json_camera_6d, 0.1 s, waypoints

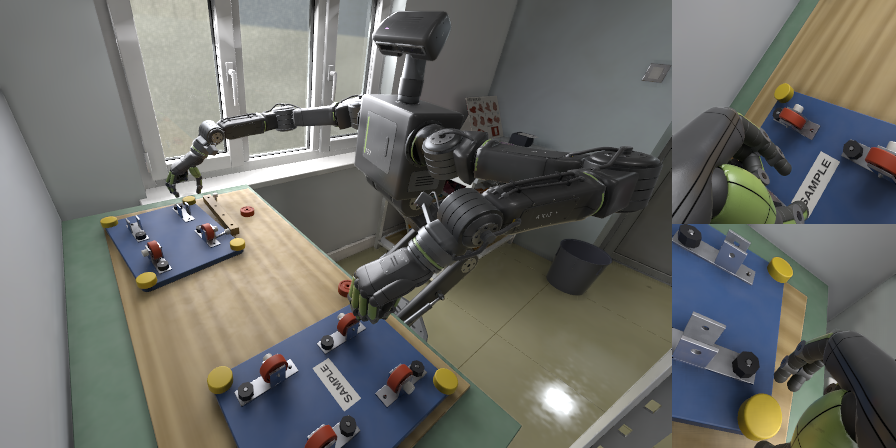R -518 -113 1057, -9 85 51, -87 18 -46, 53, tips 15 13 124, 24 81 125, 7 81 126, -10 41 63, -22 40 57. L 60 150 511, -8 85 52, 99 -1 16, 14, tips 15 -26 124, 15 -67 125, 6 -44 74, -9 -40 66, -21 -39 59. Base. Camera 565, 8 -85 -52
{"right": {"position": [-0.518, -0.113, 1.057], "rotation": [0.486, 0.490, -0.724, -0.869, 0.182, -0.460], "gripper": 0.053, "thumb": [0.015, 0.013, 0.124], "index": [0.024, 0.081, 0.125], "middle": [0.007, 0.081, 0.126], "ring": [-0.010, 0.041, 0.063], "little": [-0.022, 0.040, 0.057]}, "left": {"position": [0.060, 0.150, 0.511], "rotation": [-0.137, -0.527, 0.839, 0.987, -0.005, 0.158], "gripper": 0.014, "thumb": [0.015, -0.026, 0.124], "index": [0.015, -0.067, 0.125], "middle": [0.006, -0.044, 0.074], "ring": [-0.009, -0.040, 0.066], "little": [-0.021, -0.039, 0.059]}, "base": [0.000, 0.000, 0.000]}

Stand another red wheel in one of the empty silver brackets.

{"right": {"position": [-0.517, -0.119, 1.054], "rotation": [0.486, 0.489, -0.724, -0.869, 0.183, -0.460], "gripper": 0.053, "thumb": [0.015, 0.013, 0.124], "index": [0.024, 0.080, 0.125], "middle": [0.007, 0.081, 0.125], "ring": [-0.010, 0.041, 0.063], "little": [-0.022, 0.039, 0.059]}, "left": {"position": [0.060, 0.150, 0.511], "rotation": [-0.133, -0.527, 0.839, 0.988, 0.000, 0.157], "gripper": 0.013, "thumb": [0.015, -0.026, 0.124], "index": [0.015, -0.067, 0.125], "middle": [0.006, -0.044, 0.074], "ring": [-0.009, -0.040, 0.066], "little": [-0.021, -0.039, 0.060]}, "base": [0.000, 0.000, 0.000]}
